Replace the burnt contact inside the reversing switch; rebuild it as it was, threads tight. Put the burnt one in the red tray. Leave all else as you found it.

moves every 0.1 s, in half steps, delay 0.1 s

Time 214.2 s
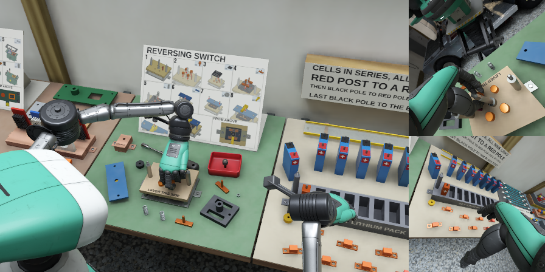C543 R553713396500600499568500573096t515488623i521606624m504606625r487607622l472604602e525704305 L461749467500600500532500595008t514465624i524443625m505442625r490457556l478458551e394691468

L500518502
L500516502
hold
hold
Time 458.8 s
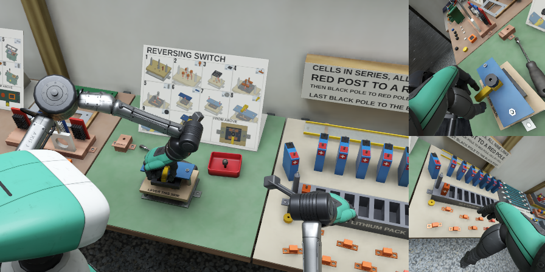C543 R553713396500600499568500573096t515488623i521606624m504606625r487607622l472604602e525704305 L457737461500600500595500469014t515473625i515433626m507456574r490460566l479461560e403661456

Lt500495500i500507500
Lt500495500i501507500
Lt500495500i501507500
Lt501497499i501504499
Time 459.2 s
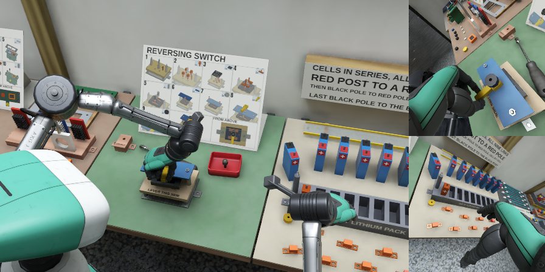C543 R553713396500600499568501573096t515488623i521606624m504606625r487607622l472604602e525704305 L457737461500600500595500469005t515468625i515440626m507456574r490460566l479461560e403661456

Lt501492497i502509496m500500499r500500499l500500499
Lt501487495i502513494m500500497r500500497l500500497
Lt501486496i502514495l501500497
Lm500500497r500500497
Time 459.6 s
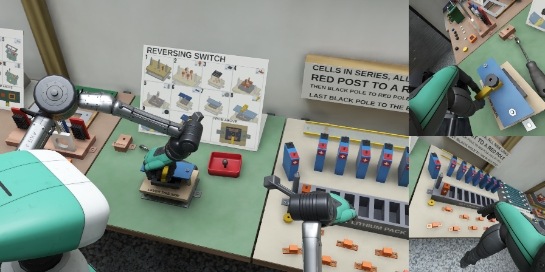C543 R553713396500600499568501573096t515488623i521606624m504606625r487607622l472604602e525704305 L457737461500600500595500469003t515467624i516442626m507456573r490460565l479461558e403661456

Lm500500497r500500497l501499498
Lm500500497l500500498
Lm500500497r500500497l500500498
L498500502m500500497l500500498
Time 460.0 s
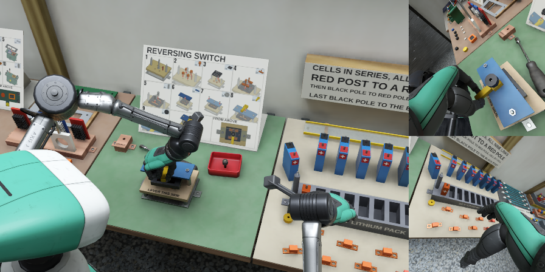C543 R553713396500600499568500573096t515488623i521606624m504606625r487607622l472604602e525704305 L457737461500600500595500469002t515466624i516442626m507456569r491460561l479460555e403661456

Lm500500497r500499497l500499498
L496500501
L494500501m500500497l500499498
Lr499499498
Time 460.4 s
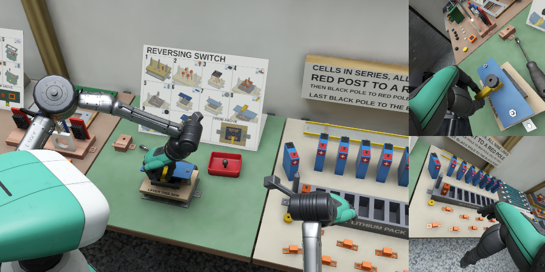C543 R553713396500600499568500573096t515488623i521606624m504606625r487607622l472604602e525704305 L456737461500600500595500469003t515466624i516442626m507456565r491459558l479460553e402661456

L496498501
hold
Lt502487496i502513495m500499499r500498499l500499499
hold
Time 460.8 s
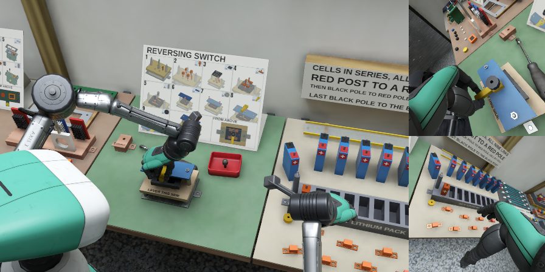C543 R553713396500600499568501573096t515488623i521606624m504606625r487607622l472604602e525704305 L455737462500600500595500469003t514466624i516442626m507456563r490458556l479459551e401660457

hold
Lt502491497i502509497
Lt500497499i500503499r500501500
Lt500501500i500499500
Lt500501500i500499500
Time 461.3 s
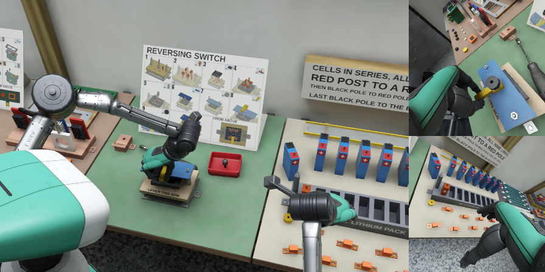C543 R553713396500600499568501573096t515488623i521606624m504606625r487607622l472604602e525704305 L455737462500600500595500469004t514467624i516442626m507455563r490457556l478458550e401660457

Lt500502500i500498500
Lt500502500i499498500
Lt501505500i499493500m500500502r500501502l500501501
Lt501510500i499489500m500502507r500501506l501502505
Lt501507500m500501504r500501505l500501504
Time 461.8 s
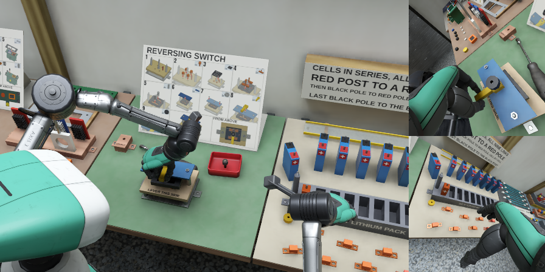C543 R553713396500600499568501573096t515488623i521606624m504606625r487607622l472604602e525704305 L455737462500600500595500469009t514471625i515438626m507455563r490458556l478459551e401660457

Lm499501506l501502504
Lm499500505r500500502l500501504
Lm499500505r500500502l500501504
Lm500500502r500500502l500499503
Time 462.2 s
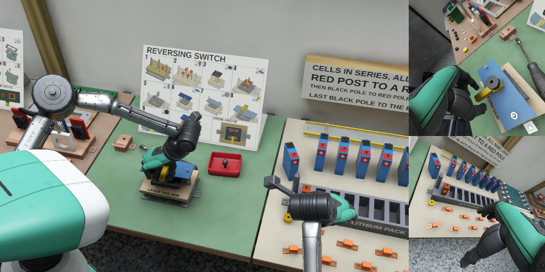C543 R553713396500600499568501573096t515488623i521606624m504606625r487607622l472604602e525704305 L455737462500600500595500469020t515478625i515429626m506457571r490459561l479461556e401660457

Lm500500502r500500502l501500502
Lr500500502
L500498500r500500502
L500496500
L502486502r500501501
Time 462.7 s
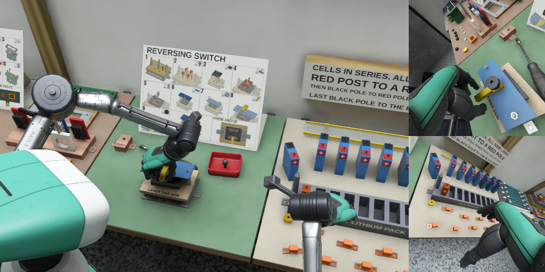C543 R553713396500600499568501573096t515488623i521606624m504606625r487607622l472604602e525704305 L455737462500600500595500469020t515478625i515428626m506457574r490459565l479461560e401660457

L503478509500498500500
L503478517
L506486525
L509494532500498500500
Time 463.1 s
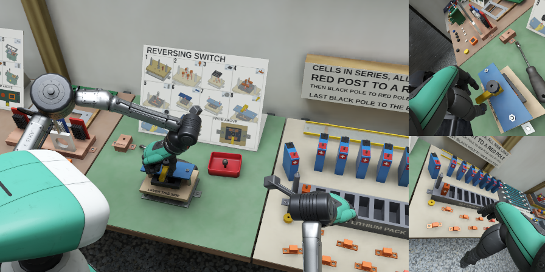C543 R553713396500600499568500573096t515488623i521606624m504606625r487607622l472604602e525704305 L456734463500600500595500470020t515478625i515428626m506457574r490460566l479461560e401660456

L511498534
L511500534502498500500
L507500530
L503500517
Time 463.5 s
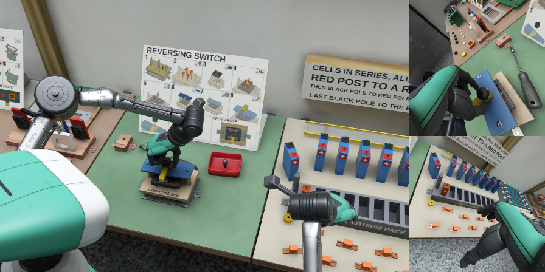C543 R553713396500600499568501573096t515488623i521606624m504606625r487607622l472604602e525704305 L458733471500600500596500471020t515478625i515428626m506457574r490460566l479461560e402661457

L501498506
hold
hold
Lt500496500i500506500
Lt500494500i500507500
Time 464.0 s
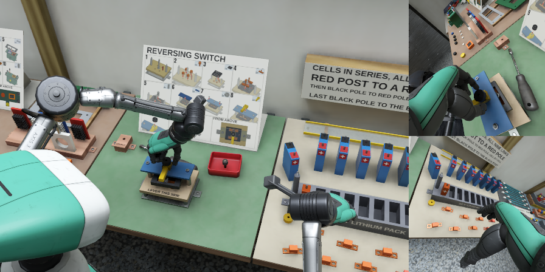C543 R553713396500600499568500573096t515488623i521606624m504606625r487607622l472604602e525704305 L458733472500600500596500471020t515478625i515428626m506457574r490460566l479461560e403662457

Li500508500
Lt500495500
L500500500t500495500i500502499
Lt500496499i501508498
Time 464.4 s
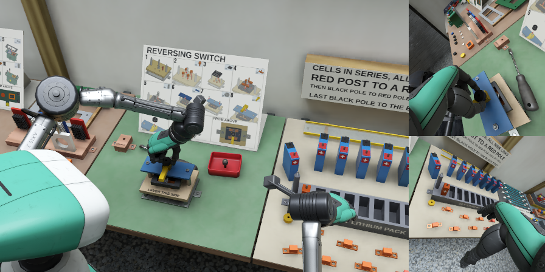C543 R553713396500600499568500573096t515488623i521606624m504606625r487607622l472604602e525704305 L458733472500600500596500471012t515472625i515434626m506457574r490460566l479461560e403662457

Lt501489497i503516496m500500498r500499498l500500498
Lt502482494i504523493m500500497r500500497
L500500500500504500500t502481494i504524492m500500497l501500497
L500500500500522500500m500500497r500500497e492488497
L500500500498546500500i503522492m500500497r500500497l501499497
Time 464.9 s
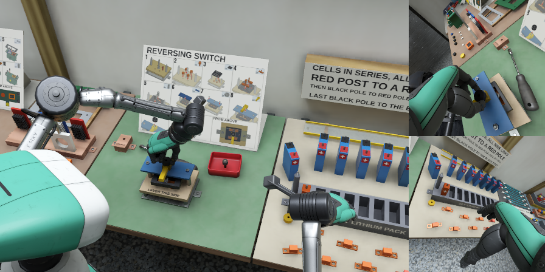C543 R553713396500600499568500573096t515488623i521606624m504606625r487607622l472604602e525704305 L458733472500600500595500469010t515471624i516436626m506456571r491460563l479461557e403662457

L500498500498570500500m500500497
L500500502500588498500t502481493m500500497r499500497l500500498e452478506
L500500502500596498500m500500497l500500498
L500500500500598500500m500500497r500499497l500500498
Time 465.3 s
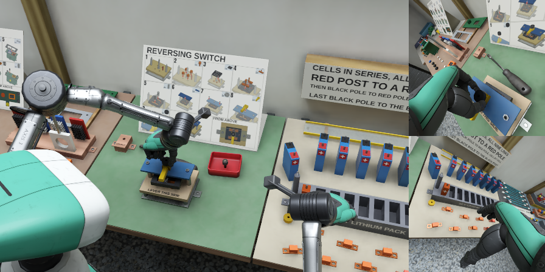C543 R553713396500600499568501573096t515488623i521606624m504606625r487607622l472604602e525704305 L458733473500600500567500426010t515471624i515436626m506456567r490460559l479461554e396658457

L502500500500596500500e421510526
L502500500498596500500m500499497l500499498
L502500500498596498500
L502500500498598498500r499499499e401546524
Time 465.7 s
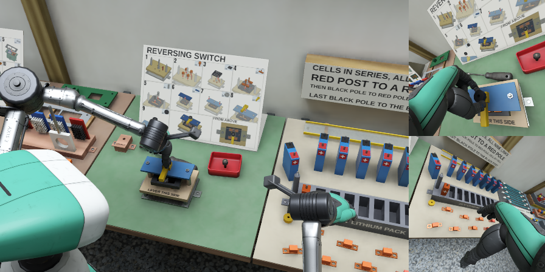C543 R553713396500600499568500573096t515488623i521606624m504606625r487607622l472604602e525704305 L458733473500600500504500400011t516471624i515436626m506456564r491459557l479460552e381659462

L502498500500596498500
L502500500500592498500r499499499l500499499
L502500498500578498500
L502498498500558498500
